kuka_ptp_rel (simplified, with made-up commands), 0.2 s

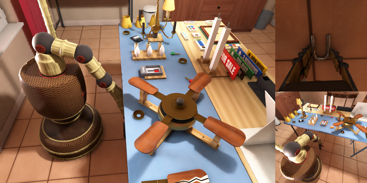R joints -6 106 36 22 -1 16 -98, 509 50 21, 0 0 -100, 96 26 0, 51. Torso joints 15. Base. Camera 709 -886 1530, -10 71 -70, 99 15 2

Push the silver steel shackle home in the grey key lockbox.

GRIP(42.7)
